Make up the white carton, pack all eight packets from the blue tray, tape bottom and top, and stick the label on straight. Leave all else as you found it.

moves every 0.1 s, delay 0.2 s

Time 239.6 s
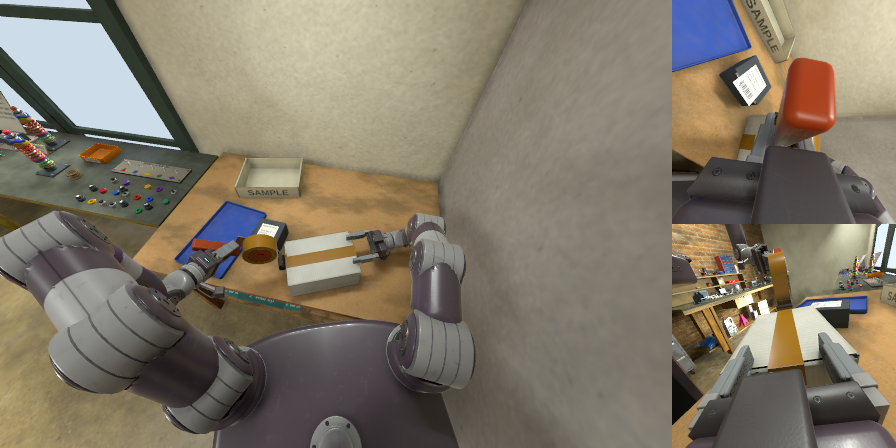C553 R511684360402501478478501598094e559624339 L413654344538539584557419512026e402564287

L501508499501500497500
L507505500501500497500
L511503501
L512502501
L508500501
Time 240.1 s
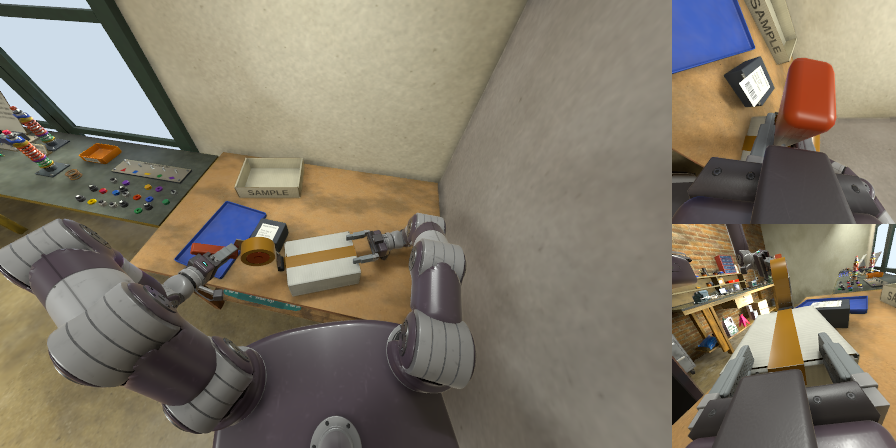C553 R511684359402501478478501598094e559624339 L414658344538537585554417512026e399569289

hold
L503498499501500496500
hold
L503499500
L503504500
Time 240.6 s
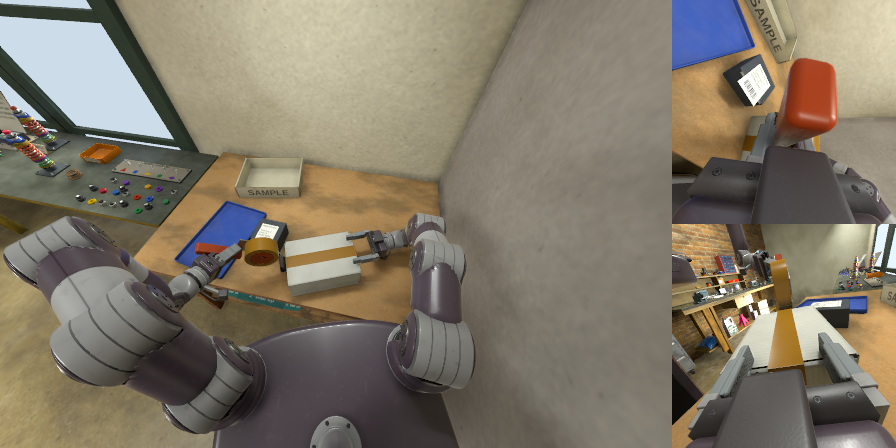C553 R511684360402502478478500598094e559624339 L415659345538538585555418512026e401569290

L503509499
L502511499
L502511499
L502511499
L502510499
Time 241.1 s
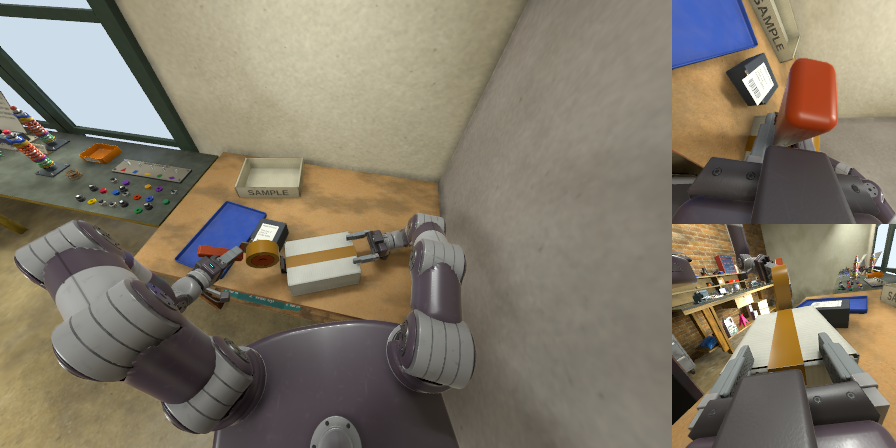C553 R511684359402502478478501598094e559624339 L415664345538537585555417512026e398574291

L502506500
L503500500500500498500
L510491501499500504500
L517484502498500510500
L520481503497501513500
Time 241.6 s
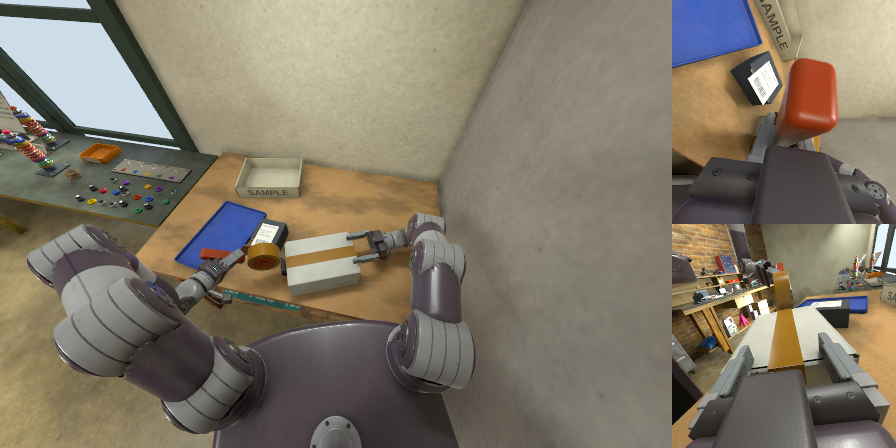C553 R511684359402502478478501598094e559624339 L417665345535541584560421513026e400575292

L521481504497501514500
L521483504497501514500
L522485503497501515500
L523485504497501514500
L522487503498501512500
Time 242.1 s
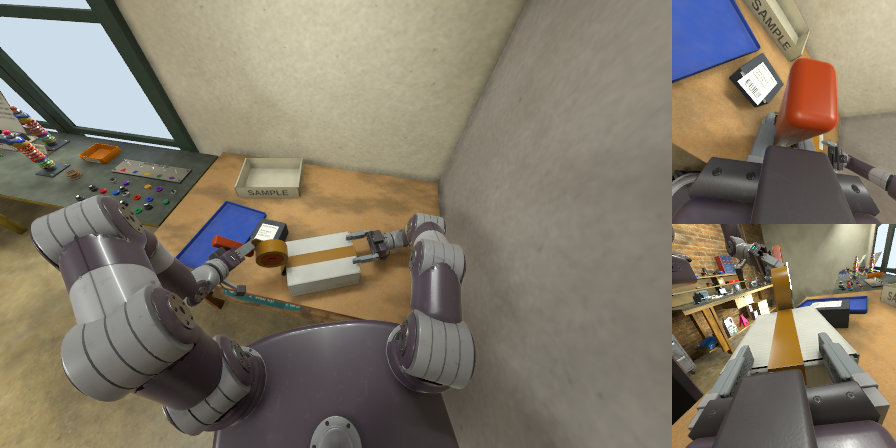C553 R510684359402501478478501598094e559624339 L427657347522554581579442518026e419558292

L515491501499501506500
L506496500
hold
hold
L491497497501499495500
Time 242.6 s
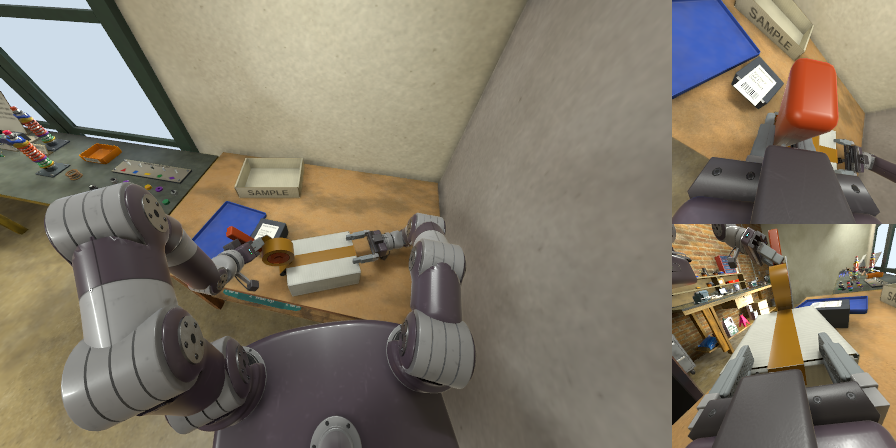C553 R511684360402501478478501598094e559624339 L433654348515560579587455518026e430552290

L480496495502499493500
L473494495502500494500
R500503498 L473490495502500494500
R500497498 L474478495502499492500
R503490499 L475466495503499490500
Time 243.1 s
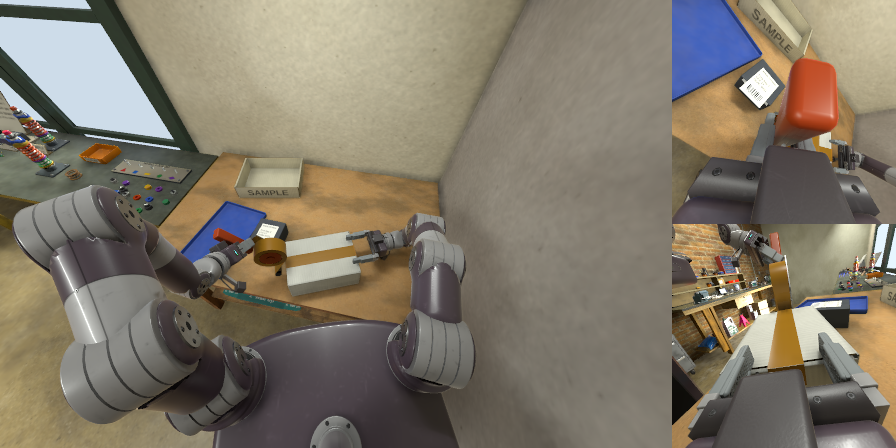C553 R511684359402502478478501598094e559624339 L422651346522556580582445517026e420552287

R511487501 L474457494503499489500
R519490502 L476459494503499490500
R525493504 L485473496503499494500
R525495504
R516497502 L500497501
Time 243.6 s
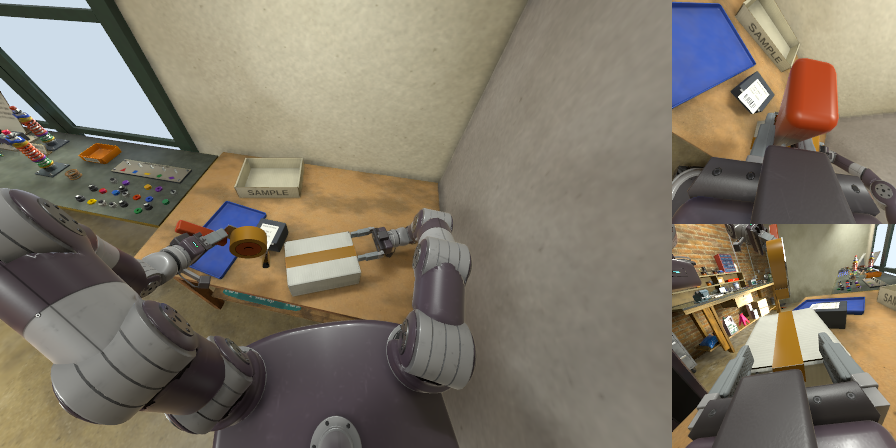C553 R518680361402503478478500598094e564620339 L411634343529550582572433515026e417543277

hold
R500499499
hold
B501500499
B507504489
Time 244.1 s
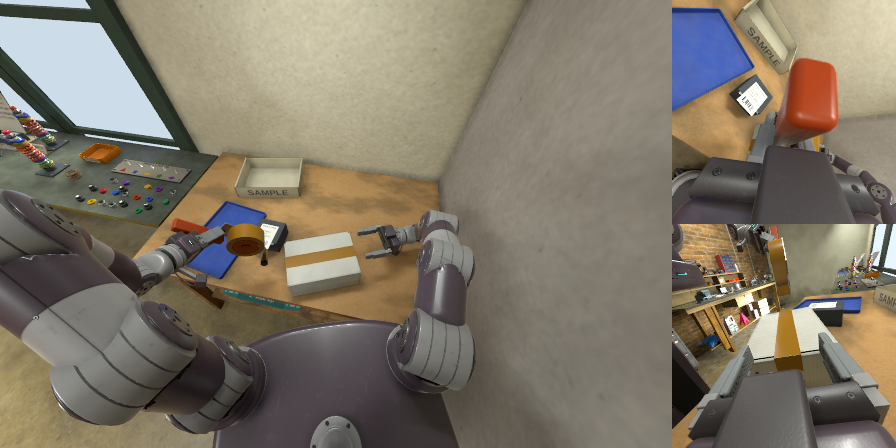C553 R521679361402503478478501598094e566620338 L411634343529550582573433515026e417543277

B517511472
B527517456
B531520450
B528518456
B518512470
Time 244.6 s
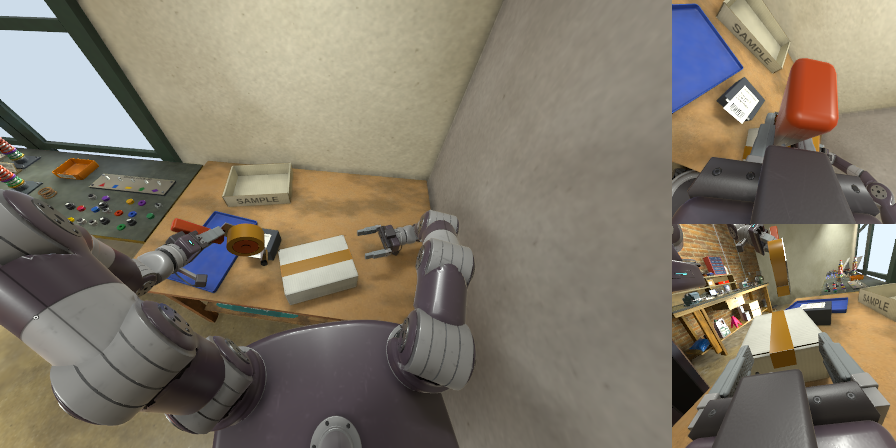C553 R521679362402503478478501598094e565620338 L410634344528550582573433515026e417543278

hold
hold
hold
hold
hold
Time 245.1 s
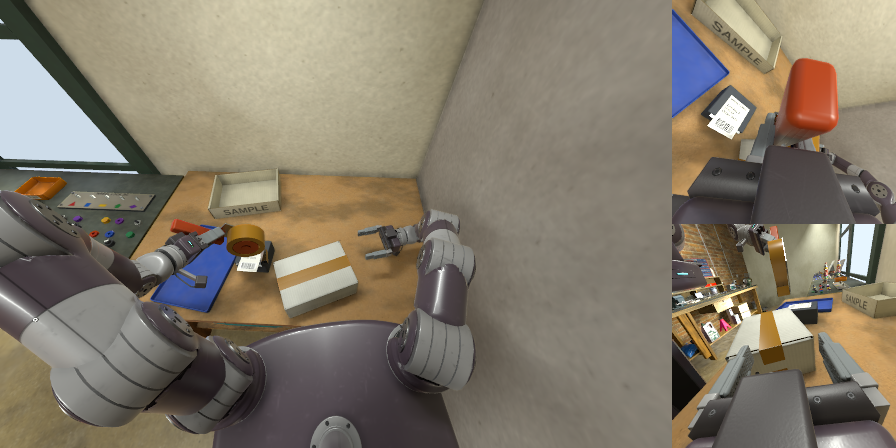C553 R521678361402503478478500598094e565620339 L410633343528549582573433515026e416543278

hold
hold
hold
hold
hold
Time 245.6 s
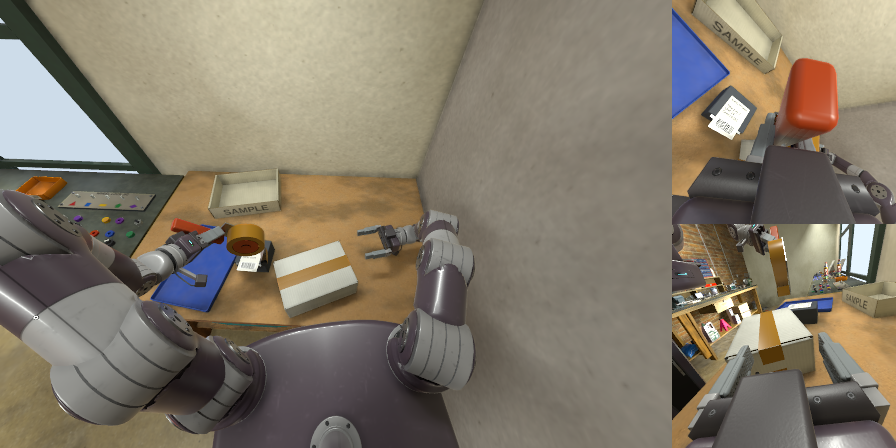C553 R521679361402503478478501598094e566620338 L411634343529550582573433515026e417543277

L507499509504510514500
L515499519508521529500
L519499522510526534500
L520499521511527534500
L519500520511527533500
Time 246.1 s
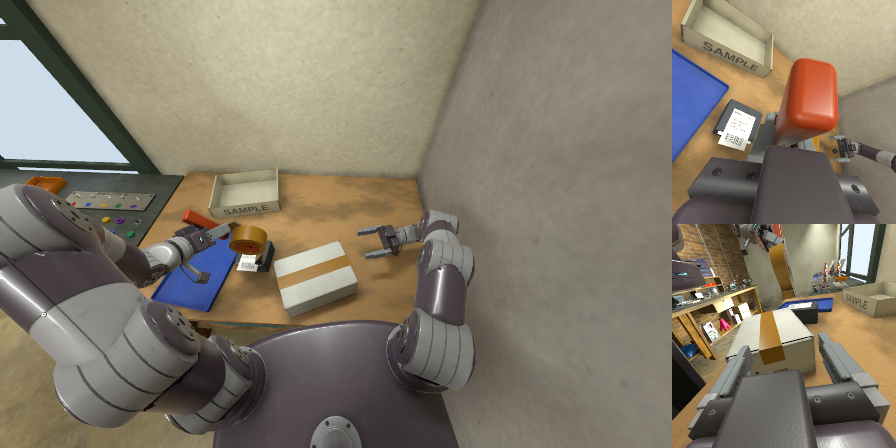C553 R521679361402503478478501598094e566620338 L415635350530553579592463490026e421544280

L519502520512527533500
L518504521512528532500
L518506521511529532500
L519509521512529532500
L519511521513529532500
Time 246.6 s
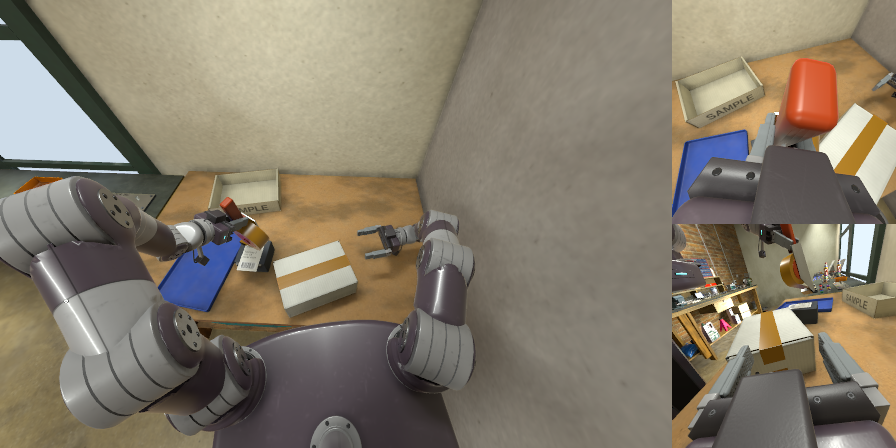C553 R521679361402503478478501598094e566620338 L425637362534558574577527443026e426547287

L518513520512529531500
L518515520512530531500
L518518520513530530500
L518521521513531530500
L518524521514531530500
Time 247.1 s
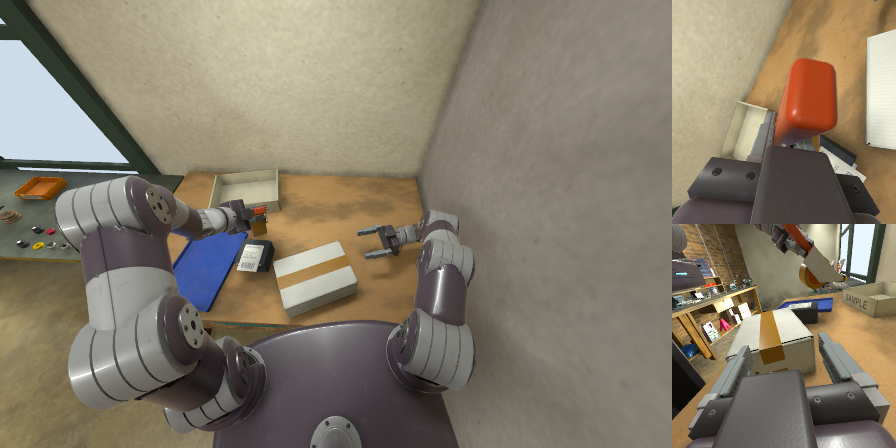C553 R521679361402503478478501598094e565620338 L436647376539563567502572431026e429555296

L517527521515532530500
L517530520515532529500
L517532520514531528500
L517534520515531527500
L517536520516533527500
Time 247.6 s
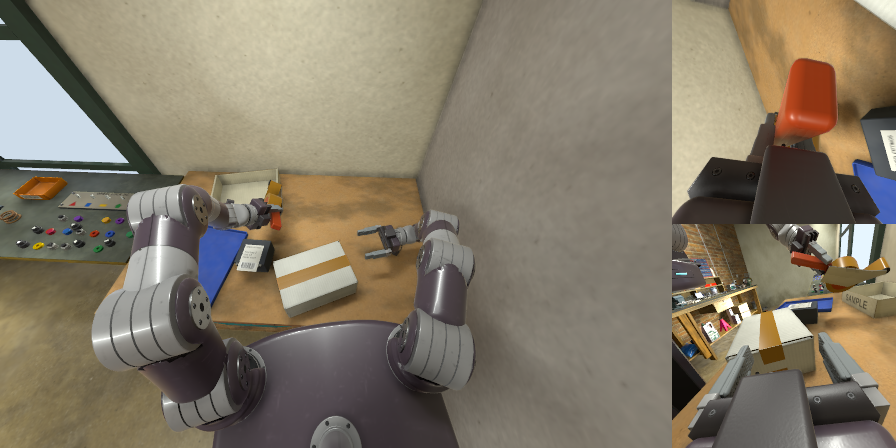C553 R521679361402503478478501598094e566620337 L446664388542568560432567472026e432571308

L517538520517533527500
L517539521517533526500
L517541521518534525500
L516541521518533524500
L514541519517530521500
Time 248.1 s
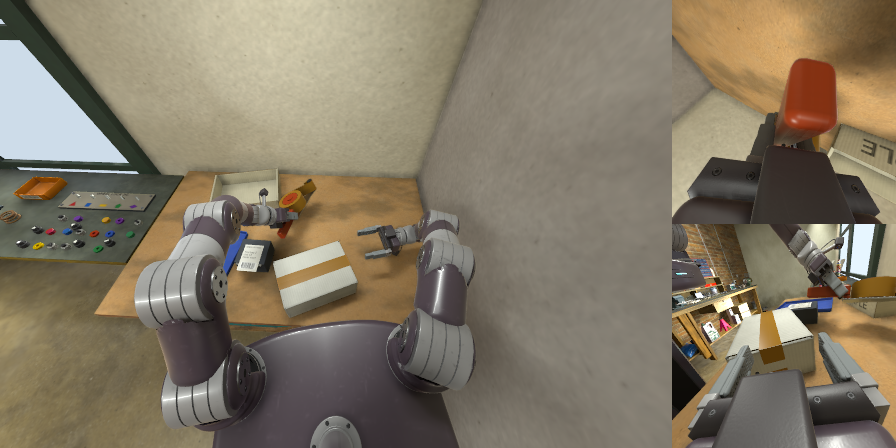C553 R521679361402503478478501598094e565620337 L454684399545572552411532533026e436594319

L511539516514525517500
L506536509509514510500
L502529503505504504500
L500521499503501501500
L499513499502500501520
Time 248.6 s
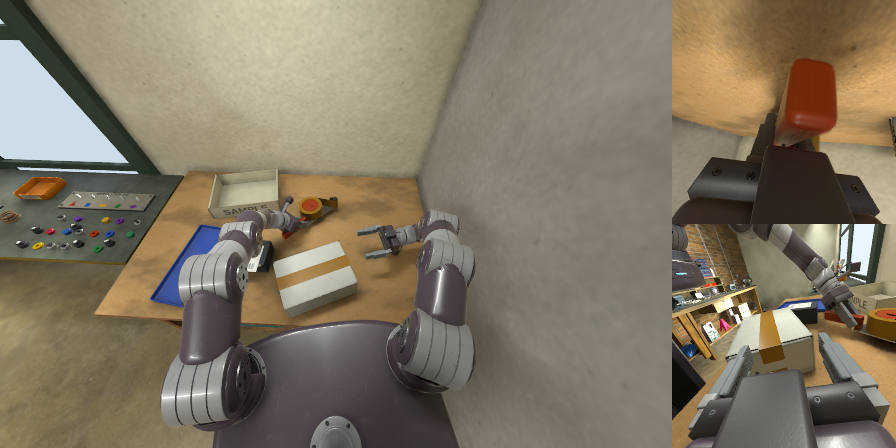C553 R521679361402503478478501598094e565620337 L460706405545575549426501567026e439618324

L498506499
hold
hold
hold
L500499499
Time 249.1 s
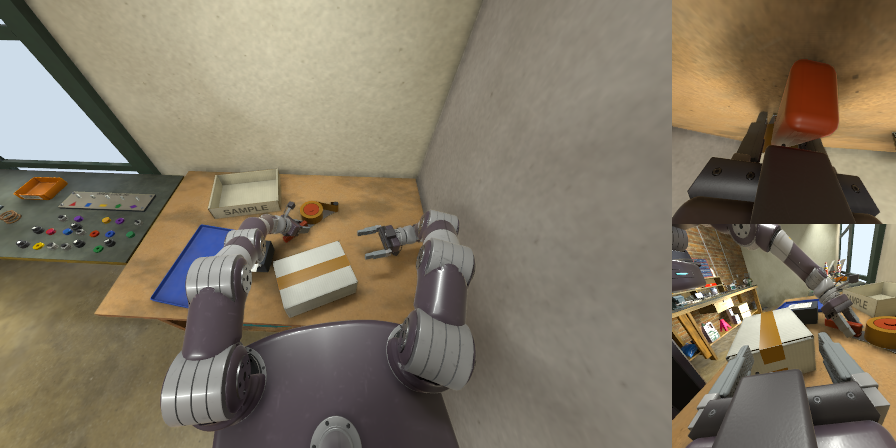C553 R521679361402503478478501598094e565620337 L459710406545574550426500567046e439622324

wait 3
R482497486504499489500 L498481498
R466495472507497477460 L496463495500500499500
R460492464509495472460 L493457490500498498500
R460492463509494472460 L490461483500494497500
R462493464508494473472 L484468471500488493500
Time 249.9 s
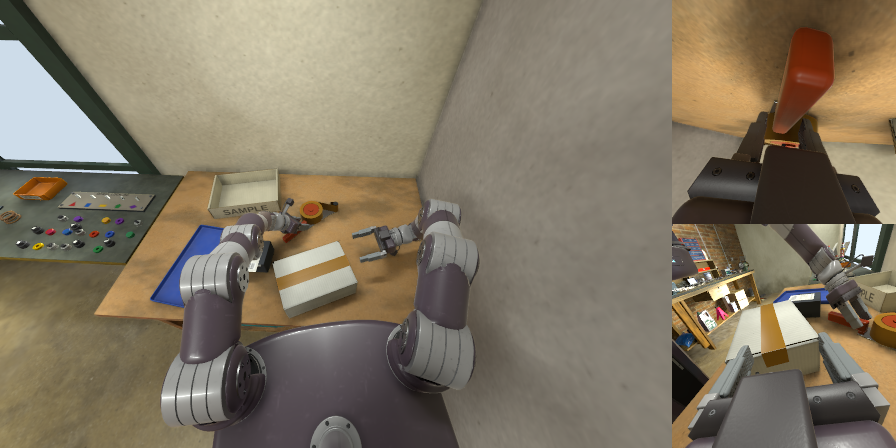C553 R512678353406524477476499597074e557597337 L458700404545574550425500567046e438610322

R463493465508494472500 L477473459500483489500
R464492465508494472500 L474477453500481487500
R466491467508495474500 L473478452501480485500
R479494479505497484500 L473479452501479483500
R494497493 L474481453501479482484
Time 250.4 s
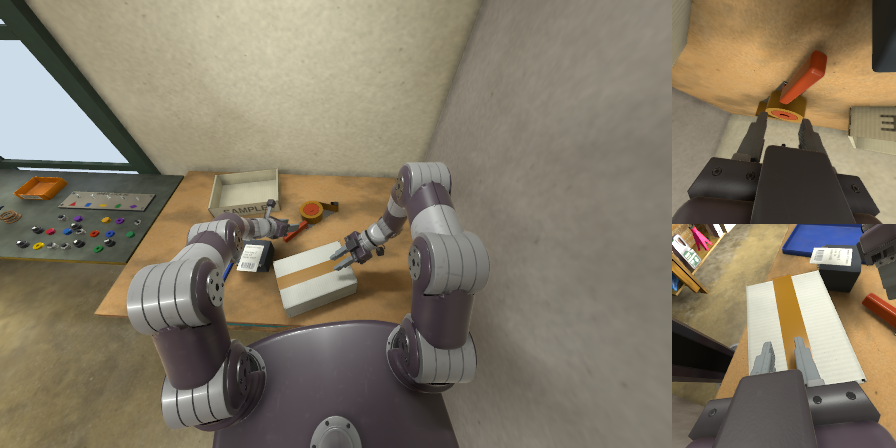C553 R492675335433570476465499594030e531566324 L448685386542566563411514544046e434593304

L474484454501479481500
L473487453502478478500
L470491453504477474500
L468497453505476470500
L470506457506477467500
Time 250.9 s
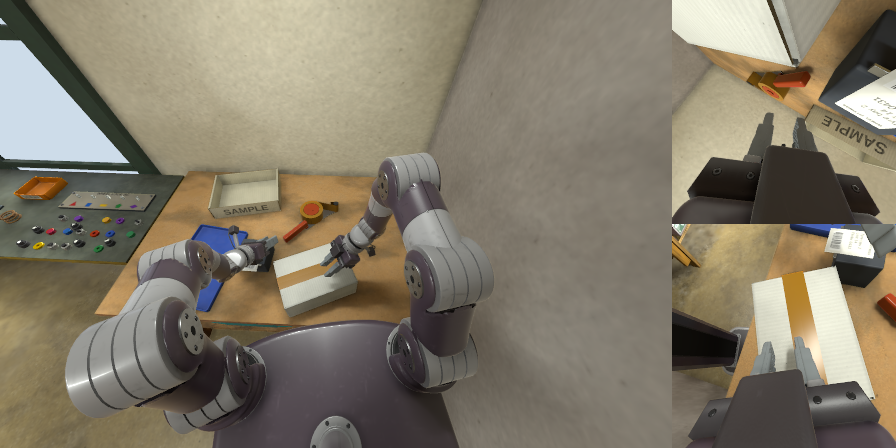C553 R488674333440577477464500593030e528564323 L433676361534549580412547509030e425585289

Re500500499 L471514462507477465500e446537506
L474524469509479463500
L475532475510481462500
L478537479512484461500
L482537482512487464500
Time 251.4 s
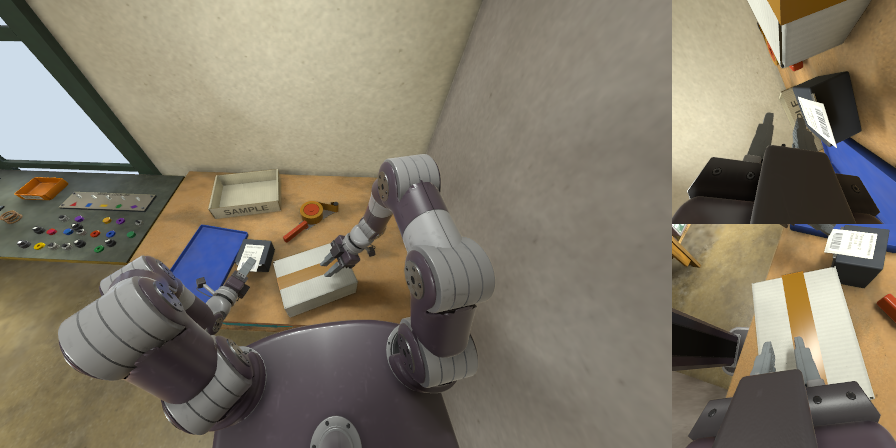C553 R489674333440577477464500593030e529565323 L417685341518516597465593491030e404608285

L490525488507492477500
L497508495502496492500
hold
hold
L501500499500500500500
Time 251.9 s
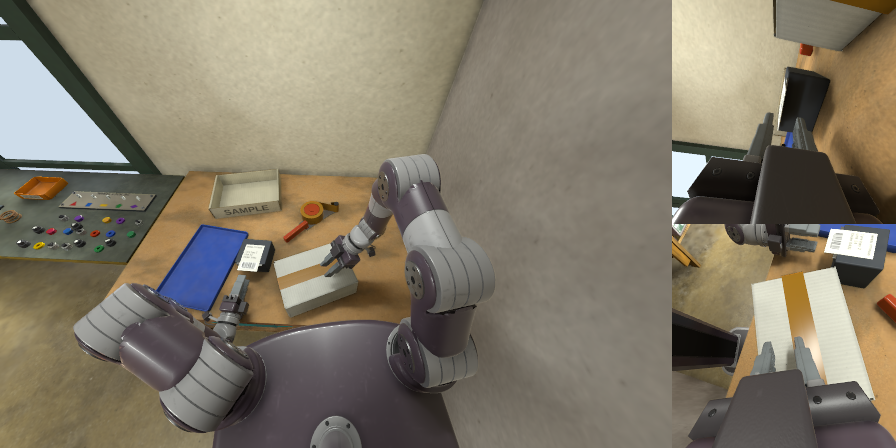C553 R489674333440577477464500593030e529565323 L412696336509500600500600500030e402628281

hold
L502498503
L505495512500499500500
L506494517
L505496517
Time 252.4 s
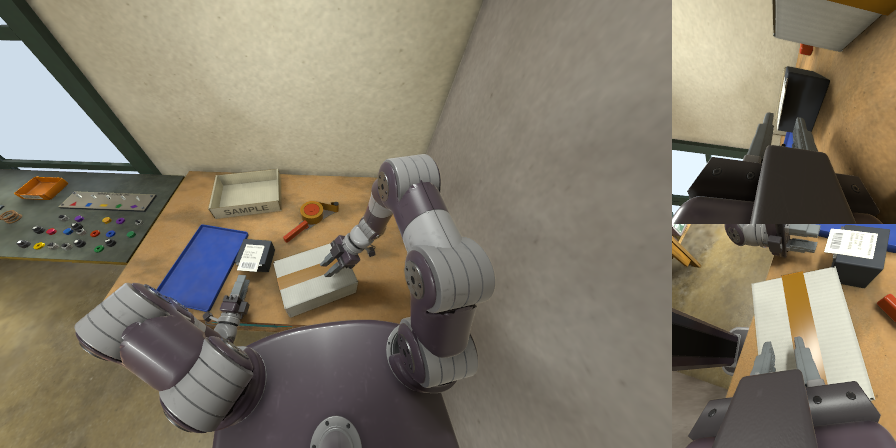C553 R489674333440577477464500593030e529565323 L412695338509500600500600500030e403627284

L503497516
L502498515
L501499511
hold
L501499500
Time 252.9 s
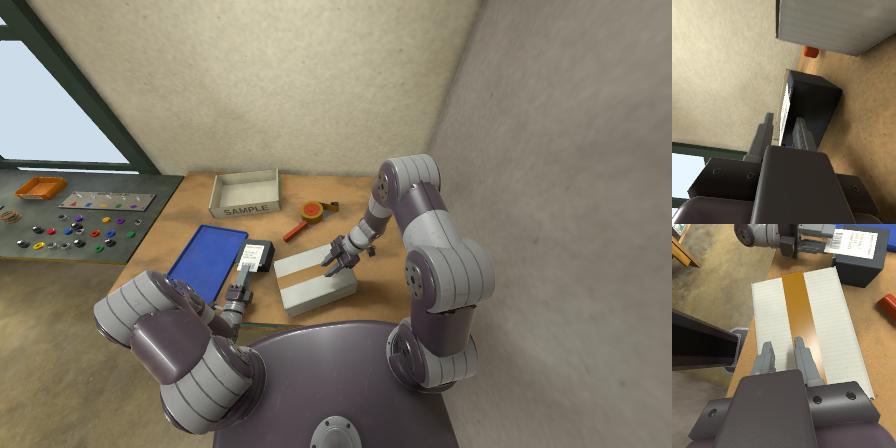C553 R489674333440577477464500593030e529565323 L414694347508500600500600500030e407626291

L501499499500499500470
hold
L501499499500500500500
hold
hold
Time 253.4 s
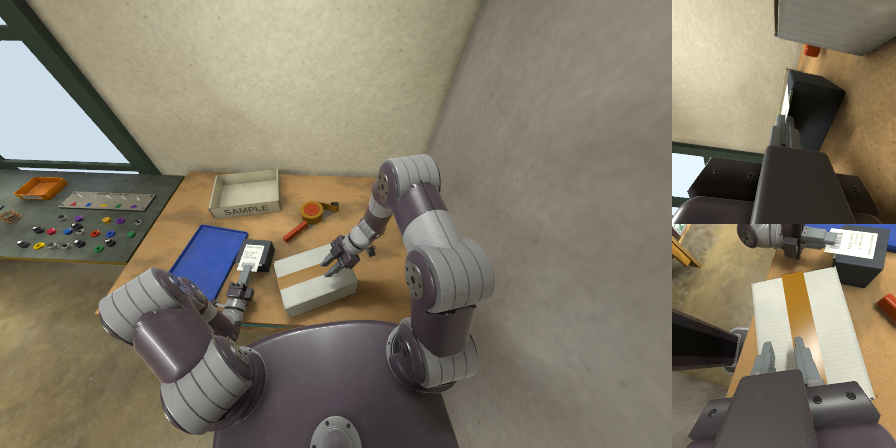C553 R489674333440577477464500593030e529565323 L414694348507500600500600500000e408626291

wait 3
L501498499
L501494499
L500488499
L500482496
L500476493
L500471491
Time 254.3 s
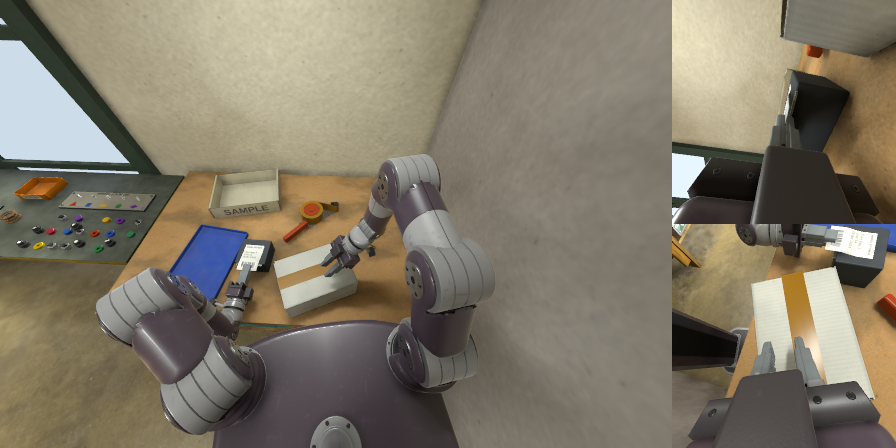C553 R489674333440577477464500593030e529565322 L413691347507500600500600500000e407622291

L500470491
L500480494
hold
L501498500
hold
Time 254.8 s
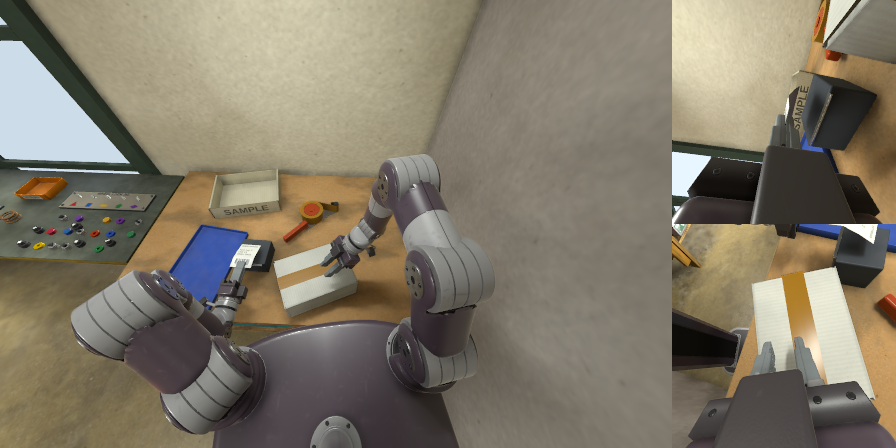C553 R489674333440577477464500593030e529565323 L413679344507500600500600500000e405611289

L503497498500502500500
L517488492498511501500
L531479486497521502500
L538477482496526503500
L539479481496527503500
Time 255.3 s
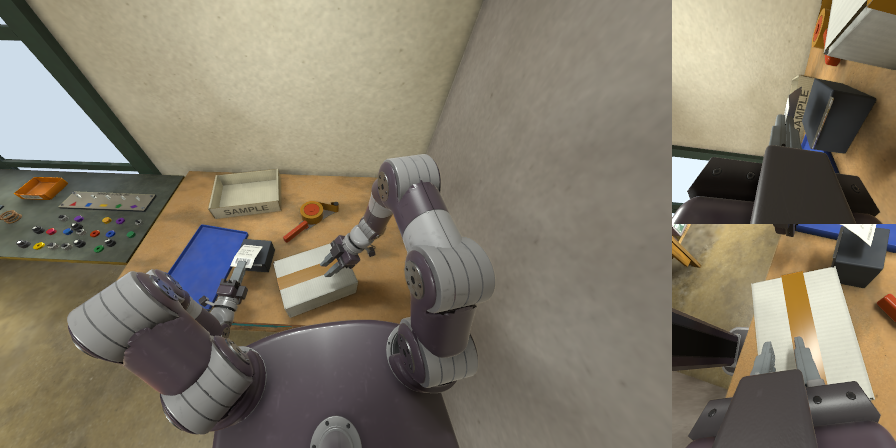C553 R489674333440577477464500593030e529565323 L418676342518502598499600498000e404605286

L539484481496528503500
L538489480497529503500
L537496479497528502500
L537502478497528502500
L538507478497528502500
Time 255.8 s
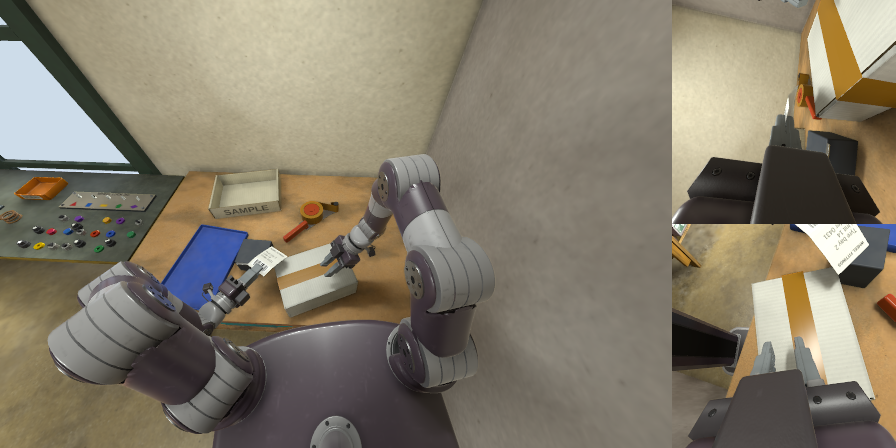C553 R489674333440577477464500593030e529565323 L438668332562511578491599493000e404593286

L536511478497527502500
L532515481498524502500
L527517485498519501500
L518518492499511501500
R498500498 L509517498
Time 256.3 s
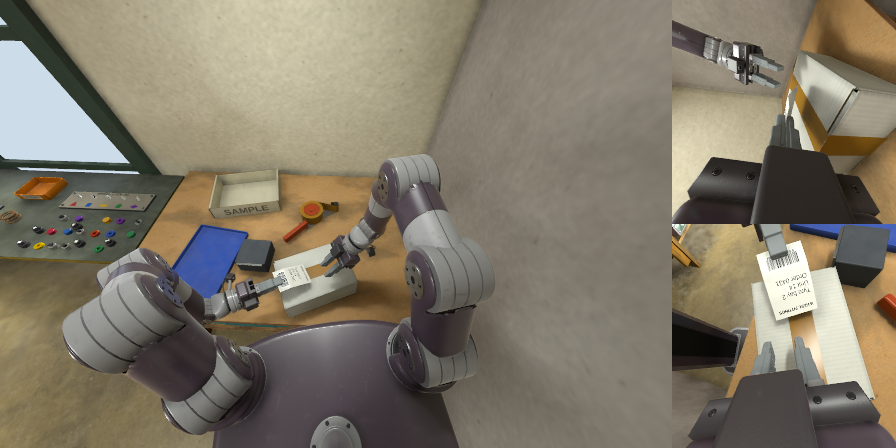C553 R489674333440577477464500593030e529565323 L456674322590516541485599494000e408598295

R487504491 L504516499
R476508484 L501513499
R473511482 L500508499
R477514485
R486516490
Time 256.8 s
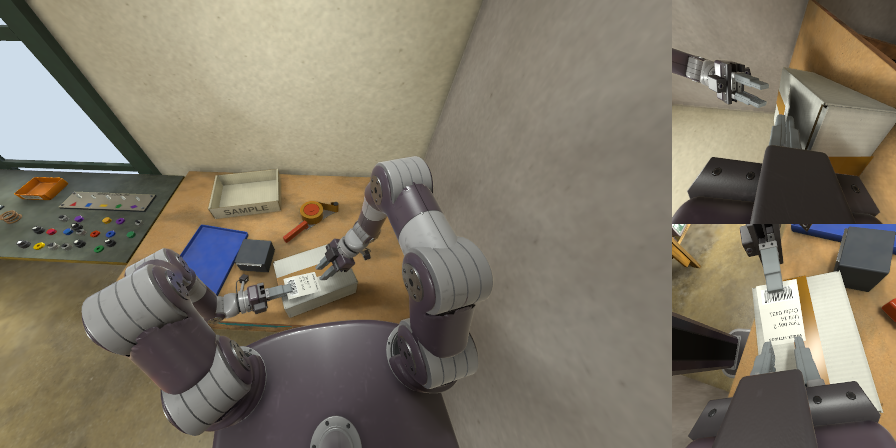C553 R480677328440577477464500593030e522567321 L460683321592517535484599494000e409605297

R495517496
R499515499
R500511499
R501505499
R501503498
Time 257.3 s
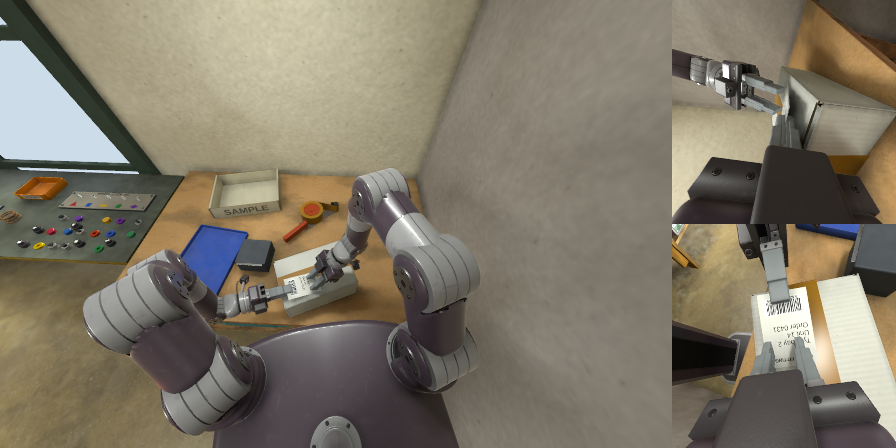C553 R476685326440576477464500593030e518574323 L460683321592517535484599494000e409605297

hold
hold
L500496499500500500514
L499493499
L492494496
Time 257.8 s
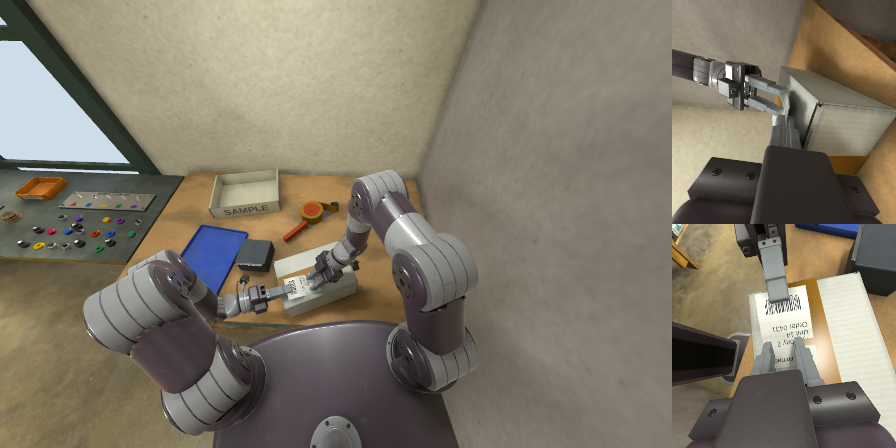C553 R476686326440576476464500593030e518574323 L460683321592517536484598494000e409604297

L485497494
L482498492
L481497492500500500504
L478492491
R500501498 L476485490500501500540
